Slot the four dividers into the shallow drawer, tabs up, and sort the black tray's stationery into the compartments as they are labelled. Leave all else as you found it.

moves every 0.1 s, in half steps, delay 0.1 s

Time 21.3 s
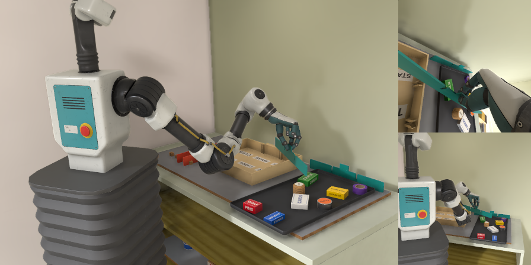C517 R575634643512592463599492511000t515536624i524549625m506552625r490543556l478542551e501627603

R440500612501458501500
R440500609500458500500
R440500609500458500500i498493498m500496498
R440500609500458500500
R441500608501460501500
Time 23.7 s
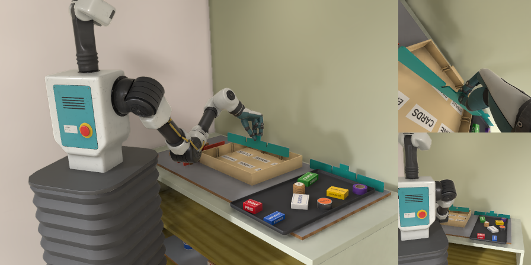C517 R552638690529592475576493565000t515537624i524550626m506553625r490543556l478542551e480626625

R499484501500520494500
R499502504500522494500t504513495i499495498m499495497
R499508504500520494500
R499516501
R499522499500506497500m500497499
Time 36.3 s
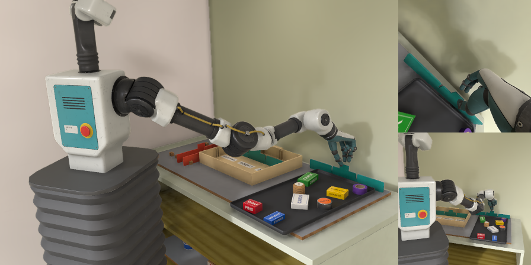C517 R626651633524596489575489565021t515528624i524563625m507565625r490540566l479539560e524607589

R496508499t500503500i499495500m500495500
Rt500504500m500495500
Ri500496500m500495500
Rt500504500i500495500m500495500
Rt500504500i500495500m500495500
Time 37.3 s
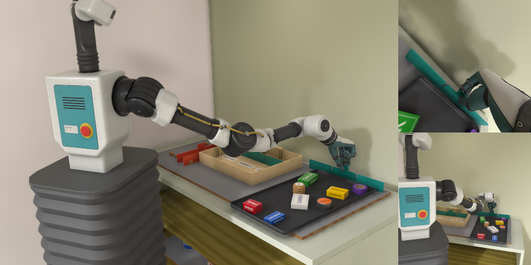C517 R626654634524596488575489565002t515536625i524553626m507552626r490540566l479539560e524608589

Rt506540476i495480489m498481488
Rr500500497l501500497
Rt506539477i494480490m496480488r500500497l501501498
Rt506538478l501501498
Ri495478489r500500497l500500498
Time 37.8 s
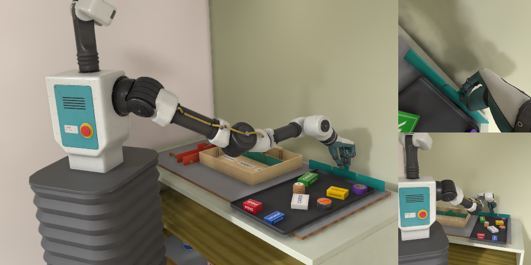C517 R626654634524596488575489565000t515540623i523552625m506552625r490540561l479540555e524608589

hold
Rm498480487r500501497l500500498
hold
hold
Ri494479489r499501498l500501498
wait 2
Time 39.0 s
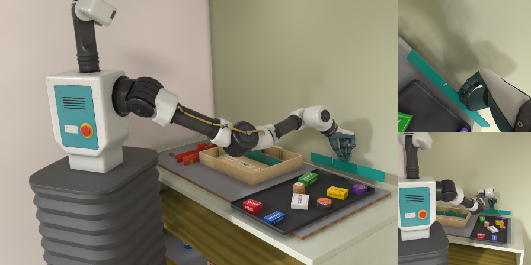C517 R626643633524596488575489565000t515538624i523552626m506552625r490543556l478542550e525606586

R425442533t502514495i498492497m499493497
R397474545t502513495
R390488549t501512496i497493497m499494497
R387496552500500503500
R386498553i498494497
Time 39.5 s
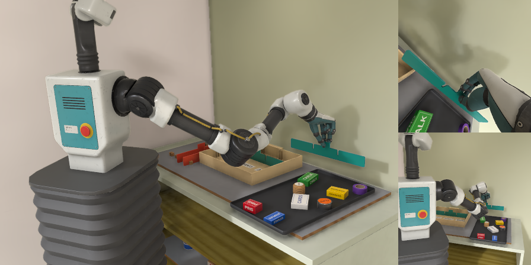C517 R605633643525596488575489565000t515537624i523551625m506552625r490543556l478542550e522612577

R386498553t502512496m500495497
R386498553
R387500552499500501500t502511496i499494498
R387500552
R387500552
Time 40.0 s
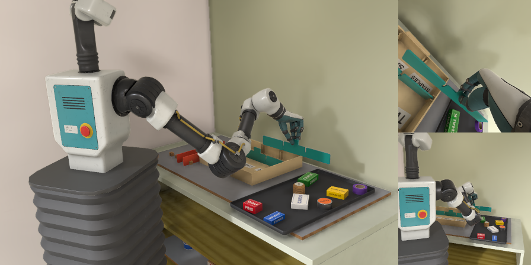C517 R578633656524596488575490565000t515537624i524552625m506552625r490543556l478542550e511625585

R387500552500500503500
R387500552
R390498552499500501500
R386500553499500501500
R387500552
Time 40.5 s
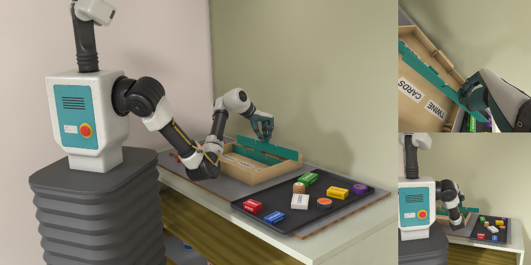C517 R552634668523597488575491565000t515537624i524552625m506552625r490543556l478542550e489635603

R393502549499500501500
R407506543
R437518527499500501500
R465528513
R487524502
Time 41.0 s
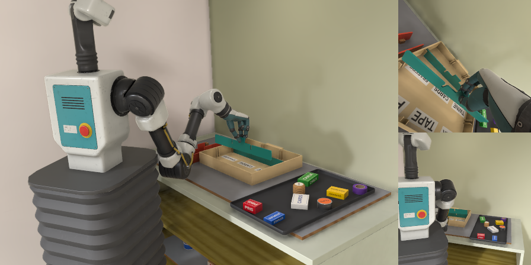C517 R534638677522597487575492565000t515537624i524552625m506552625r490543556l478542550e469637614

hold
hold
hold
hold
hold
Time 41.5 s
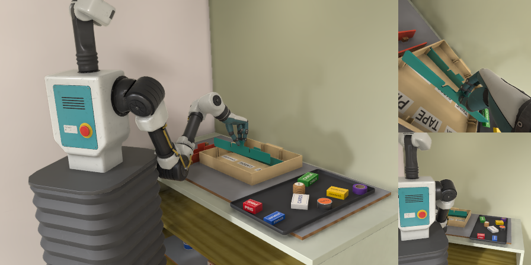C517 R533639677522597487575492565000t515537624i524552625m506552625r490543556l478542550e468638613

hold
R500496500
hold
hold
R497498500
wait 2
R497496500500504500500
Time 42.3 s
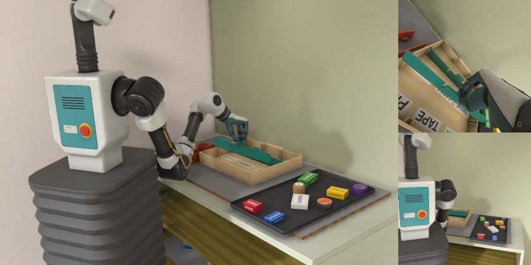C517 R534639677522597487575492565000t515537624i524552625m506552625r490543556l478542550e468638613

R499496501500508500500
R500498503500510500500
R500498503500508500500
hold
R497496500
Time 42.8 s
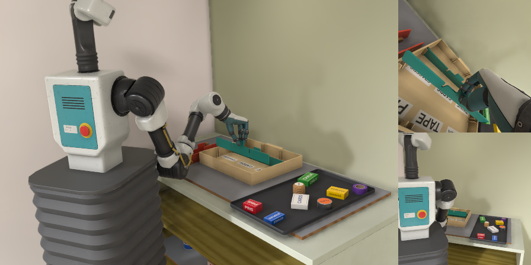C517 R534640678521597486579492561000t515537624i524552625m506552625r490543556l478542550e468637615

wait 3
R497498500497500497500
R496498501494500494500
R496502501494500494500
R497506500
R496510501
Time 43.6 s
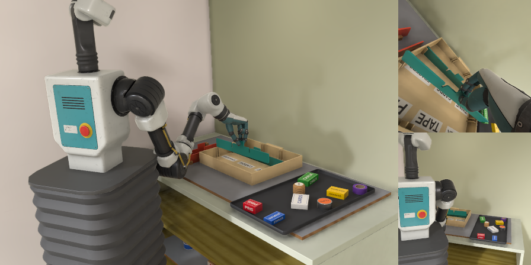C517 R534640678523596483579492561000t515537624i524552625m506552625r490543556l478542550e466637616

R494510503
R493508501
R494506500
R496504499503500500500
R497504500504500501500
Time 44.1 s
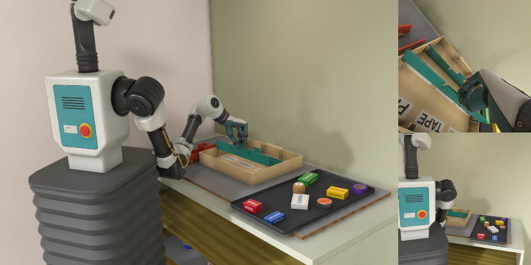C517 R534643678523596483579492561000t515537624i524551625m506552625r490543556l478542550e465637615

R497504500
R499504499503500503500t502511497m500496498
R500502497503500503500
R500502497503500503500
R500502497
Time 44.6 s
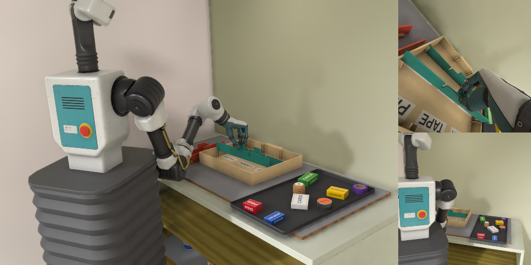C517 R534644678522597485579492561000t515537624i524551625m507552625r490543556l478542550e466638613

hold
hold
hold
Rt503521491i497489495m499491495r500500501l500500501
Rt505534482i495482491m498485491
R497502500t507540476i494479488m497481488
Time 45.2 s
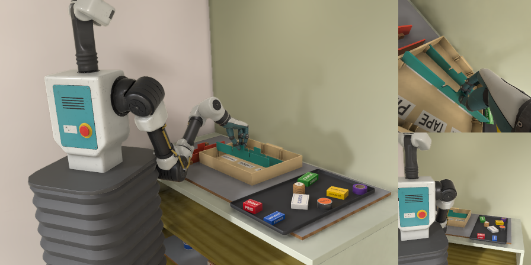C517 R534645678521597486579492560000t515538624i524551625m507552625r490543556l478542551e467638613

R497504500i494478488
R496508499
R496510499r500500499
R497512500
R497512500
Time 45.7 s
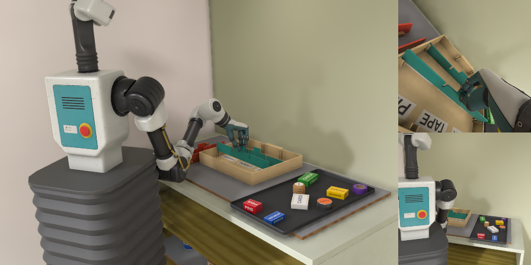C517 R534647678521597486579492560000t515539623i523551625m507552625r490543556l478542551e466639612

R497512500
R496510501
R496512501
R496514501
R496516501
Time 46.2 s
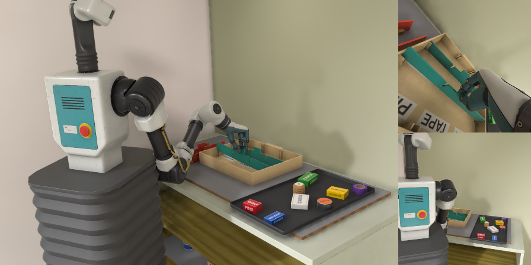C517 R534649678521597486579491560000t515539623i523551625m507552625r490543556l478542551e466639610

R494516503
R494516503
R494518503
R497518503
R497518503
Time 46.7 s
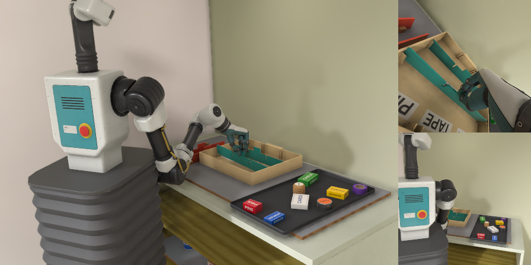C517 R534652678521597486579491560000t515539623i523551625m507552625r490543556l478542551e466640609

R497516500
R497514500500500500500
R497514500
R497518500
R497520500
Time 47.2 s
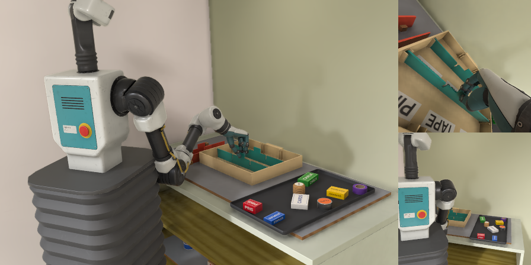C517 R534654678522597487579491560000t515539623i523551625m507552625r490543556l478542551e465640609

hold
hold
R497508500t504530485i496484492m498485491
R499498499t501511496i499494498m499495497
R499496499t500499500i500501500m500501500
R499492499t500497500i501503500m500503500
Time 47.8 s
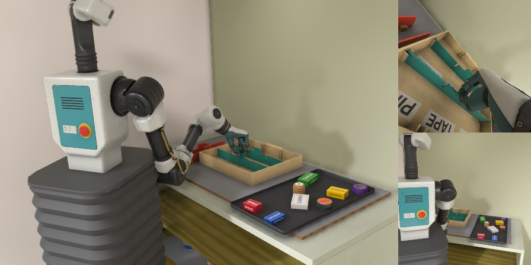C517 R534653678521597486579492560000t515538624i524552626m506553625r490543556l478542551e466640609

R497470500t500496500i500505500m500505500
R496446501500498500500t500485500i501517500m500517500r500500503l501498503
R486434511501488499500i500516499m500515500r500499504l500499503
R473446521500474500500t500492501i500511500r500498507l500499504
R462466530501462499500m500503500r500499504
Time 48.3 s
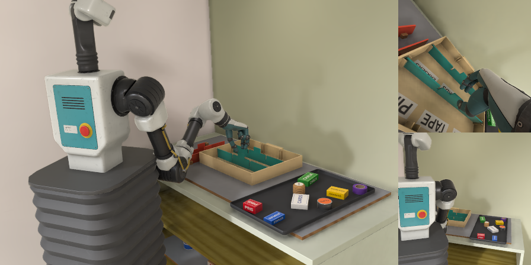C517 R533645679522597487576491564029t515524624i524568625m507568625r490542559l478541554e466639612

R458484534501458499500r499501503
R456498536500456500500r500500502l500500502
R459498536500456500500r500500502
R459498536501456501500
R458498534503456500500r500499501l501500501
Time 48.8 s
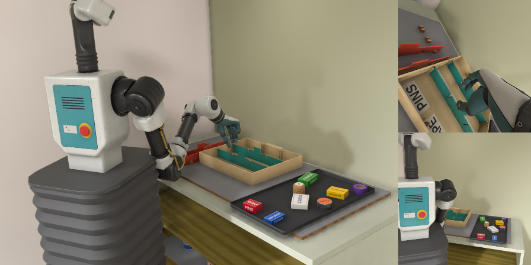C517 R523642689525597496547491588030t515524625i524570625m507570625r490541564l478540557e462638614

R458500534503456500500r500499501l501500501
R458500534501456499500r500499501
R459498536500456500500l500499501
R459498536501456501500r500500501
R459498536501456501500
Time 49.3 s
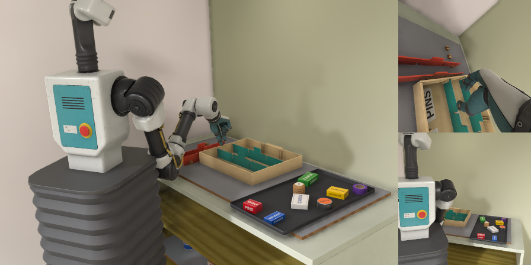C517 R513643698525597506512490599030t515524625i524570625m507570625r490540566l478539559e461637616

R459498536503458500500l501500501
R459496536501456499500l501500501
R459498536500456500500
R459498536500456500500
R459498536501458501500
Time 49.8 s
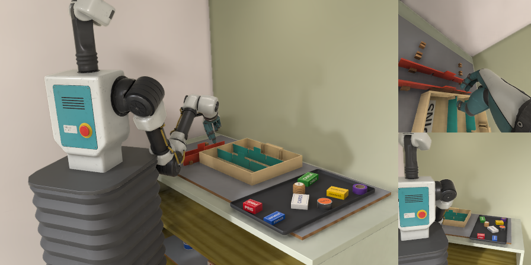C517 R504643707521597515476490597030t515524625i524570625m507570625r490540566l479539560e463634620

R461498534501458501500
R459498536501456501500
R461498534503456500500
R462498533503460500500
R469496526501468499500
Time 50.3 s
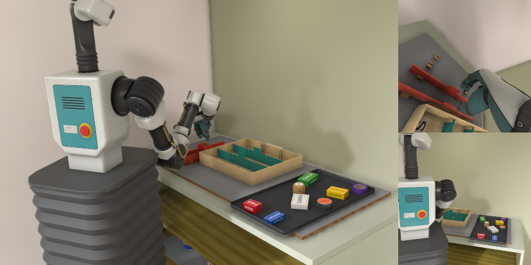C517 R495644716514596523444489582030t515524625i524570625m507570625r490540566l479539560e465630626

R476496519500476500500
R486496509500486500500
R494498503
hold
hold
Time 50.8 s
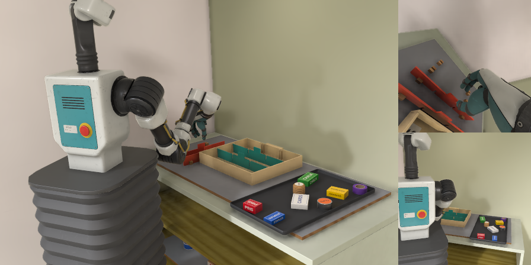C517 R492644719511596524435489575030t515524625i524570625m507570625r490540566l479539560e467628628

hold
R497518500t500506500i500495500m500496501
R499540499500498500500
R499556499t500506500i500494500m500495500
R500548500t500505500i500494500m500494500
R500530500t500505500i500494500m500494500
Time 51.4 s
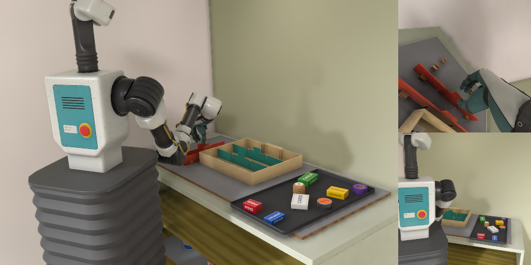C517 R492651719511596524434489575019t515530625i524564626m507565626r490540566l479539560e467629626

R499510499t500505500i500494500m500494500
Rt500505500i500494500m500494500
R496496499500498500500t500505500i500494500m500494500
Rt500505500i500494500m500494500
Rt500506500i500494500m500494500
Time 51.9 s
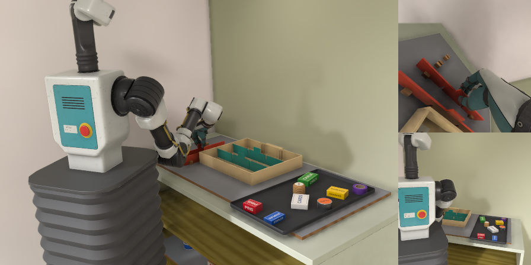C517 R493654719511596524434489574004t515537625i524556626m507556626r490540566l479539560e467630626

Rt501509497i498495498m499496498r500500499l500500499
Rt503526488i496487494m499490493r500500497l500500498
Rt506539476i494480489m498483488l500500497
Rt506541474i495478488m498481487r500500497
Ri494477488m498480488r500500497l501500498
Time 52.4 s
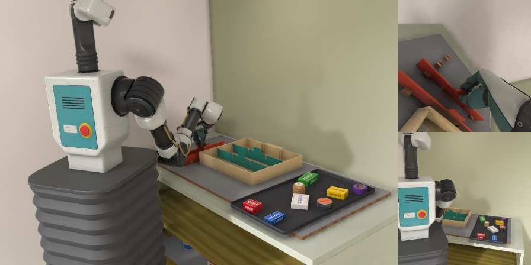C517 R493654719511596524434489574000t516541624i524554626m507553625r490540564l479539557e467630626

Rt506540476m498480488r500500497l501501498
Rr500500497l501501498
Rr500500497l500500498
Rl500500498
R497482500t505534482i495480491m499484491r500501497l500500498
R497456500t503527487i496484493m499487493l500501498
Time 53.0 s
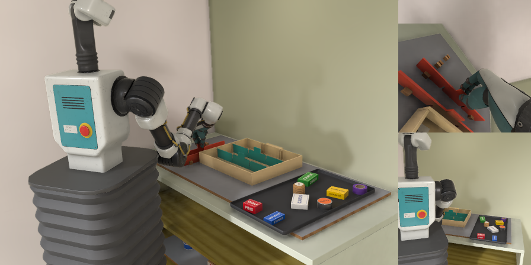C517 R493654719511596524434489574000t515541624i524554626m506553625r490540559l479540553e467630626

R499420499t502522490i497486494m499489494l500501498
R500394497t502519492i497488495m501491495r499501499
R520398486499502499500t502518493i497490496m502492496r499501499l500501499
R556430466499504499500t502516494m501493496
R590468446499504499500t502515495i498491497m499493497r500501499
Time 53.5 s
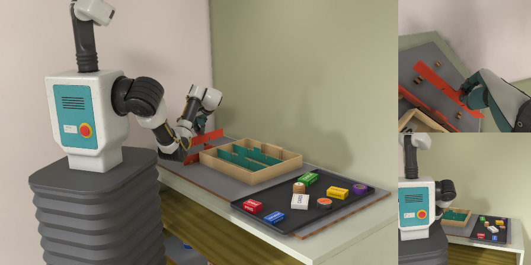C517 R495635718512596524434489575000t514540624i524553626m506553625r490542556l478542551e472625630

R608490436499504499500t502514495i498492497m500494497
R607498434497504500500
R606502436497506500500t502514495i498493497r500501500
R600502438499506499500t502513495
R597504441499506499500i499493497
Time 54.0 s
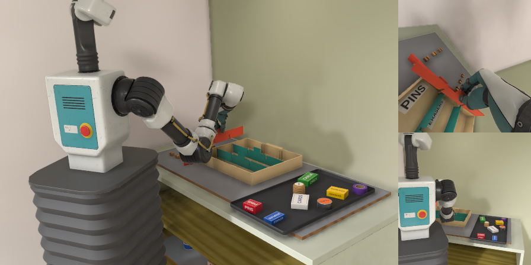C517 R520634703513597522437491577000t515539624i523553626m507554625r490543556l478542551e495625616

R577512453t501513496m499495498
R546526470499502499500
R520530486i498494498
Rt502513496m499494497
R499502499
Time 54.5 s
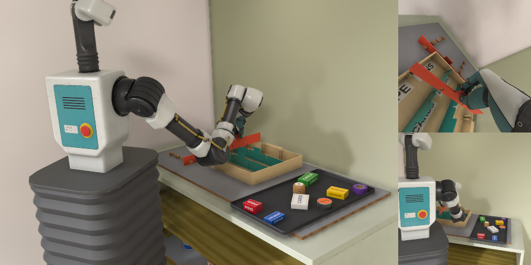C517 R534639695514597521439492579000t514539625i524553626m506554626r490543556l478542551e503624608

hold
hold
hold
R499496499499504501500
R500496500499508504500
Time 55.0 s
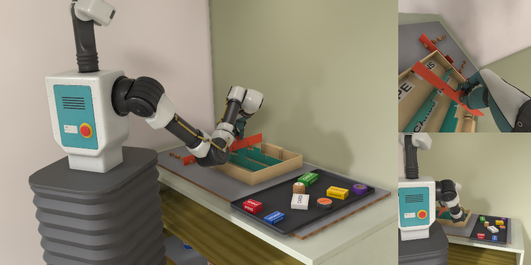C517 R534639695514597521440492579000t514539625i524553626m506554626r490543556l478542551e503624608

R500496500499510504500
R500496500500508506500
R499498499500506503500
R497500497
R497504497
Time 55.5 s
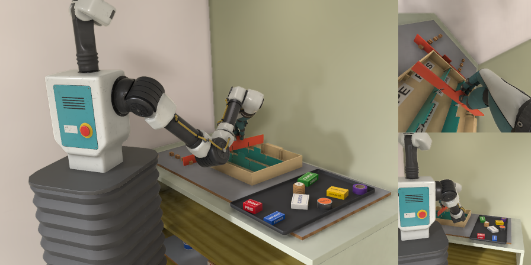C517 R535640695512597519445490583000t514539625i524553626m506554626r490543556l478542551e503624607

R497506500
R499508501
R500506503
R501506501
R500504500501500499500
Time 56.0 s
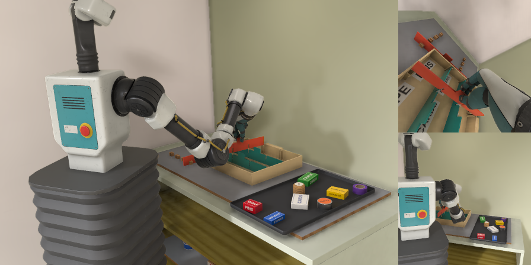C517 R535642695512597519445490583000t514539625i524553626m506554626r490543556l478542551e502625607

R499504499503500497500
R497504497
R496506499503500494500
R494506497
R494504497503500494500
